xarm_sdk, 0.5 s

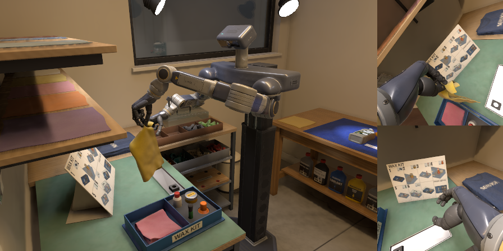R 420 -258 1032, 45 51 -73, 75 -66 0, 36, tips 15 21 124, 23 72 125, 6 72 125, -10 40 66, -21 39 60. L 567 -3 1197, 0 0 -100, -80 60 0, 0, tips 14 -40 125, 27 -48 125, 6 -52 126, -10 -43 56, -22 -42 51. Base. Camera 955 988 1576, -49 -80 -35, -85 53 -3
right.set_servo_cartesian([420.3, -257.8, 1031.6, 179.7, -43.1, 49.0])
right.set_gripper_position(317)
right.move_thumb(15.1, 21.4, 124.1)
right.move_index(23.5, 72.0, 125.3)
right.move_middle(6.3, 72.3, 124.9)
right.move_ring(-10.4, 40.5, 65.9)
right.move_little(-21.5, 39.2, 59.7)
left.set_servo_cartesian([566.9, -3.3, 1197.0, -179.9, 0.0, -126.8])
left.set_gripper_position(0)
left.move_thumb(14.1, -40.0, 125.0)
left.move_index(26.7, -47.9, 124.9)
left.move_middle(5.7, -52.0, 126.0)
left.move_ring(-10.2, -43.0, 56.0)
left.move_little(-21.9, -41.6, 50.8)
base.move(0.0, 0.0, 0.0)

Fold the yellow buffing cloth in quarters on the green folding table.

right.set_servo_cartesian([420.7, -251.8, 1032.2, 179.9, -44.7, 48.4])
right.set_gripper_position(319)
right.move_thumb(15.4, 21.2, 124.1)
right.move_index(23.4, 72.8, 125.2)
right.move_middle(6.3, 72.4, 124.9)
right.move_ring(-10.5, 40.5, 65.9)
right.move_little(-21.0, 38.4, 59.3)
left.set_servo_cartesian([557.7, -24.1, 1196.5, -179.9, -0.1, -126.9])
left.move_thumb(18.3, -72.0, 110.0)
left.move_index(19.9, -35.9, 119.1)
left.move_middle(4.8, -36.6, 117.6)
left.move_ring(-10.3, -43.3, 55.9)
left.move_little(-21.5, -41.6, 50.7)
base.move(0.0, 0.1, 0.0)
